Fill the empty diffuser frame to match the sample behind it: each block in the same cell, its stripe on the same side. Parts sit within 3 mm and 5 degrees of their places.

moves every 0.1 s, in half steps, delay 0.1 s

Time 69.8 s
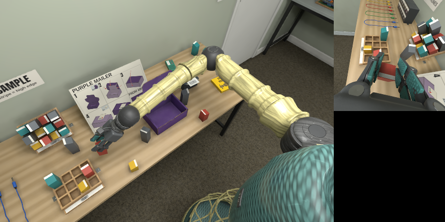C555 R428711344434571476466500594038e560659436

R403492452500472502500
R404502448500474502500
R410512448500476500500e420512437
R425522451500478500500
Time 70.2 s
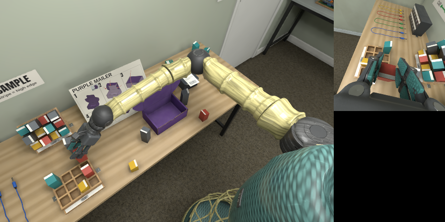C555 R407709334440571463447500585038e542655425

R441530460500484502500
R464530472500490502500
R483526485500494502500
R494518494
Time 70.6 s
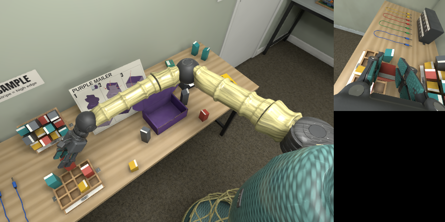C555 R396715326445571456438500579038e530660414

R498512498
hold
hold
hold
